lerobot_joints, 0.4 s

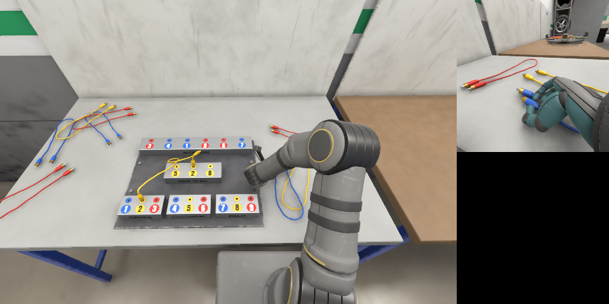R joints 14 40 28 124 65 -63 32, 519 -33 1, 74 0 -67, 1 -100 1, 3, tips 15 29 89, 15 54 90, 5 36 60. Torso joints 523. Base. Head 0 50. Camera 16 159 651, 64 0 -77, 0 -100 0
{"j1.pos": 14.4, "j2.pos": 39.9, "j3.pos": 28.3, "j4.pos": 124.2, "j5.pos": 64.8, "j6.pos": -63.2, "j7.pos": 31.8, "grip.pos": 4, "thumb_x.pos": 15.0, "thumb_y.pos": 29.3, "thumb_z.pos": 89.0, "index_x.pos": 15.0, "index_y.pos": 53.7, "index_z.pos": 89.7, "middle_x.pos": 5.2, "middle_y.pos": 36.3, "middle_z.pos": 60.1, "t1.pos": 522.7, "forward.pos": 0.0, "left.pos": 0.0, "turn_left.pos": 0.0, "pan.pos": 0.0, "tilt.pos": 50.0}

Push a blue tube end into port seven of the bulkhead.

{"j1.pos": 14.6, "j2.pos": 38.9, "j3.pos": 28.7, "j4.pos": 124.4, "j5.pos": 65.6, "j6.pos": -62.5, "j7.pos": 31.3, "grip.pos": 0, "thumb_x.pos": 16.1, "thumb_y.pos": 37.9, "thumb_z.pos": 84.8, "index_x.pos": 16.4, "index_y.pos": 44.5, "index_z.pos": 86.7, "middle_x.pos": 5.1, "middle_y.pos": 36.4, "middle_z.pos": 55.9, "t1.pos": 522.6, "forward.pos": 0.0, "left.pos": 0.0, "turn_left.pos": 0.0, "pan.pos": 0.0, "tilt.pos": 50.0}
